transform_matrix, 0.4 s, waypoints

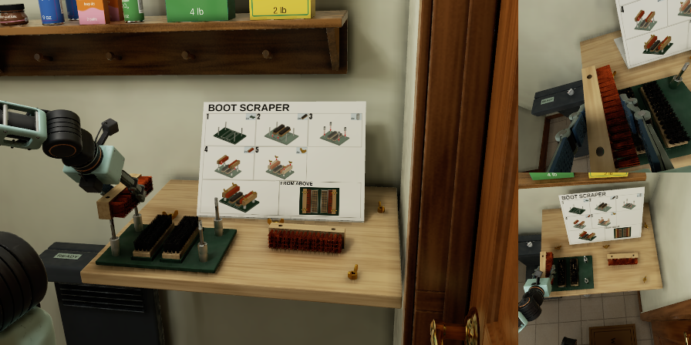R 519 281 958, 67 25 -70, 35 -94 0, 55. Base. Camera -262 -590 1414, 78 52 -35, 54 -84 -5
matrix: 0.655 0.345 0.672 0.519 0.239 -0.939 0.249 0.281 0.717 -0.002 -0.697 0.958; gripper: 0.055
base: 0.000 0.000 0.000

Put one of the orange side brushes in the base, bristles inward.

matrix: 0.654 0.346 0.672 0.519 0.238 -0.938 0.251 0.281 0.718 -0.004 -0.696 0.928; gripper: 0.042
